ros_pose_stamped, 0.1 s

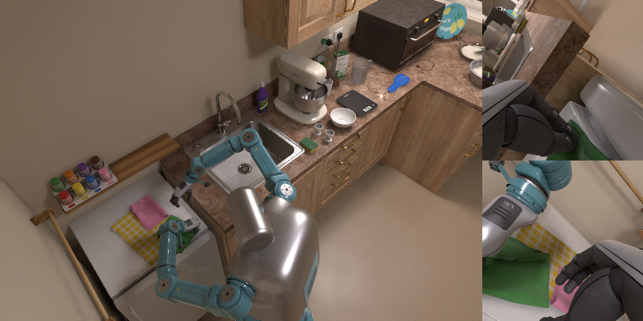R 560 -158 981, 9 4 -100, 51 85 8, 45, tips 15 17 124, 21 77 125, 4 77 125. L 477 -86 868, 16 -15 -98, 43 90 -7, 0, tips 13 -43 125, 22 -46 124, 5 -48 126. Base. Camera -193 579 2399, 32 -58 -75, -91 -41 -6
right_pose: {position: {x: 0.5597, y: -0.1583, z: 0.9813}, orientation: {x: 0.268, y: 0.962, z: 0.032, w: 0.036}}
right_gripper: {position: 0.0452}
right_thumb: {thumb_x: 0.0151, thumb_y: 0.0167, thumb_z: 0.1241}
right_index: {index_x: 0.0213, index_y: 0.0771, index_z: 0.1254}
right_middle: {middle_x: 0.0039, middle_y: 0.0766, middle_z: 0.1252}
left_pose: {position: {x: 0.4773, y: -0.0864, z: 0.8680}, orientation: {x: 0.214, y: 0.971, z: -0.056, w: 0.093}}
left_gripper: {position: 0.0000}
left_thumb: {thumb_x: 0.0129, thumb_y: -0.0434, thumb_z: 0.1249}
left_index: {index_x: 0.0217, index_y: -0.0458, index_z: 0.1240}
left_middle: {middle_x: 0.0047, middle_y: -0.0480, middle_z: 0.1261}
base: {forward: 0.0000, left: 0.0000, turn_left: 0.000}

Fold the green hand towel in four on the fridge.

right_pose: {position: {x: 0.5598, y: -0.1584, z: 0.9812}, orientation: {x: 0.268, y: 0.962, z: 0.032, w: 0.036}}
right_gripper: {position: 0.0457}
right_thumb: {thumb_x: 0.0152, thumb_y: 0.0166, thumb_z: 0.1240}
right_index: {index_x: 0.0213, index_y: 0.0771, index_z: 0.1251}
right_middle: {middle_x: 0.0039, middle_y: 0.0769, middle_z: 0.1250}
left_pose: {position: {x: 0.4736, y: -0.0941, z: 0.8665}, orientation: {x: 0.215, y: 0.971, z: -0.056, w: 0.093}}
left_gripper: {position: 0.0005}
left_thumb: {thumb_x: 0.0176, thumb_y: -0.0654, thumb_z: 0.1158}
left_index: {index_x: 0.0192, index_y: -0.0344, index_z: 0.1183}
left_middle: {middle_x: 0.0047, middle_y: -0.0393, middle_z: 0.1211}
base: {forward: 0.0001, left: 0.0000, turn_left: 0.000}
